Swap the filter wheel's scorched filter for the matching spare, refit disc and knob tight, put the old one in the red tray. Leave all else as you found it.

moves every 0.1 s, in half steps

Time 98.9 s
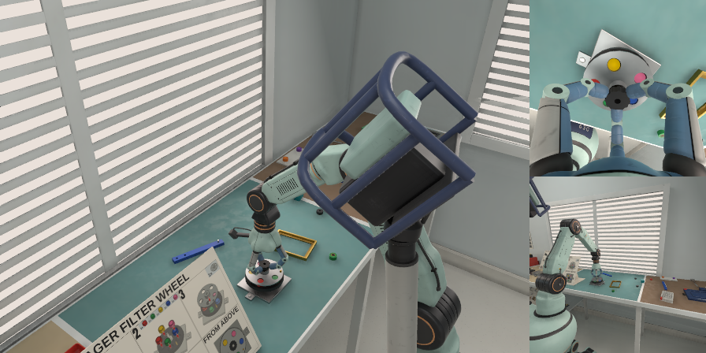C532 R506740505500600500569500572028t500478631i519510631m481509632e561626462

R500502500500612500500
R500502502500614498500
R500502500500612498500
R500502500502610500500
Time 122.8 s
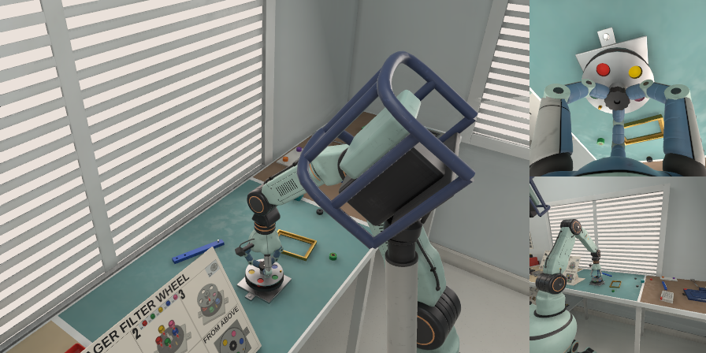C532 R506741505500600500486500599025t500479631i517511631m483511631e560626462

R500498498500552500500
R500498498500554498500t500515490m518487485
R498496498502552498500
R498496498502552500500
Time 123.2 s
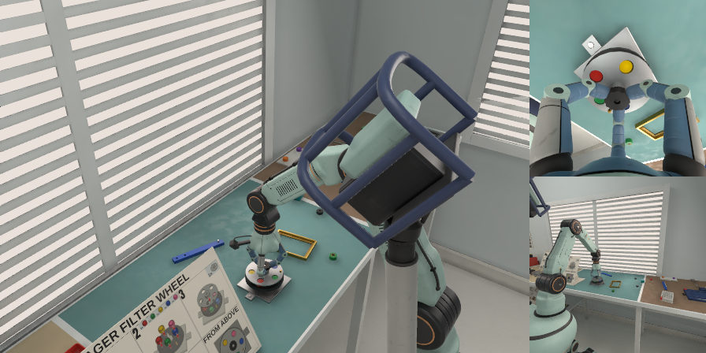C532 R506741505500600500525500597025t500479631i517511631m483511631e560626462

R498498498500552500500
R498498500500552500500
R498496500500552500500
R498496500500552500500
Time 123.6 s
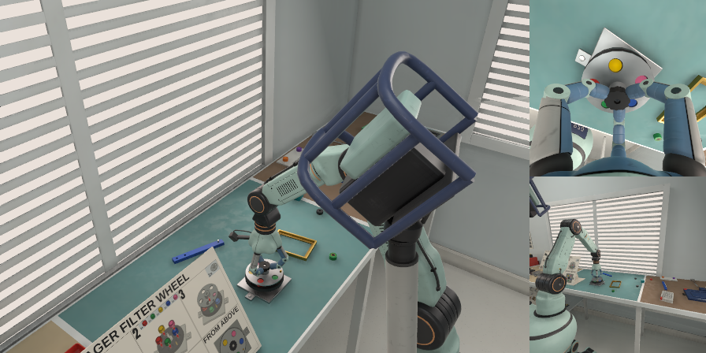C532 R506741505500600500556501583025t500479631i518510631m484512631e560626462

R498498500500550498500i478489483m517485485
R498496500502538498500
R498496500502524500500
R498498500500520500500
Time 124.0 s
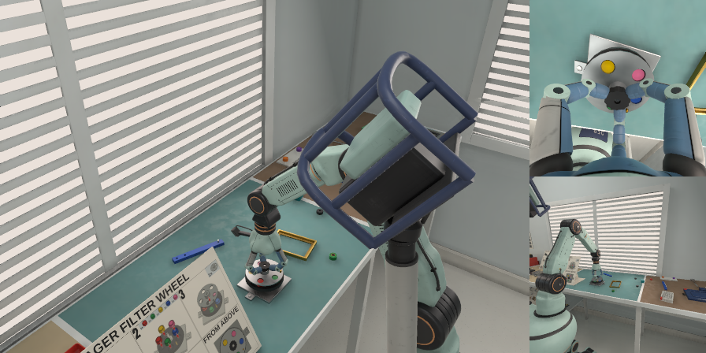C532 R506741505500600500577500564025t500479631i518510631m484512631e561626462

R498496500500520500500
R500500500500498500500
Ri477491483m516483485
hold
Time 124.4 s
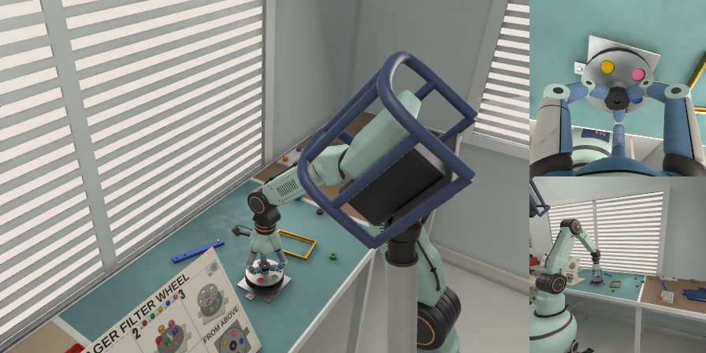C532 R506742505500600500578500562025t500479631i518510631m484512631e561626462

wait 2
Rt500513492i480491486m515486487
Rt500506497i491496495m507493496
Rt500499500i500500501m500500501
R500498500t500497500i502501500m498501500
R500484500t500496500i503502500m496502500
R502466500t500493500i506504499m492503499
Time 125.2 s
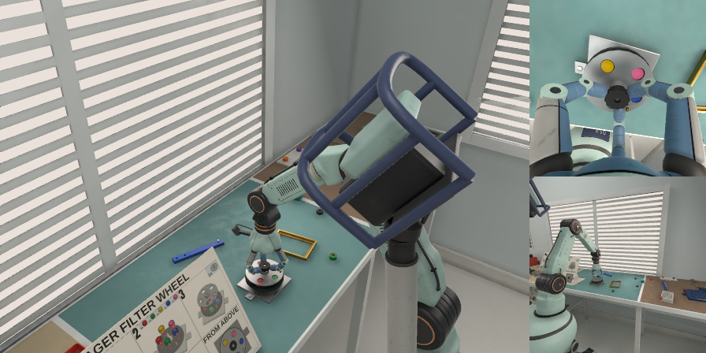C532 R506740505500600500578500562031t500475631i520512632m482513632e561626461

R511448506500502498500t500494501i506504500m491503500
R528446514500504498500t500501501i501501501m498499501
R557468530500508500500
R585494544500512500500
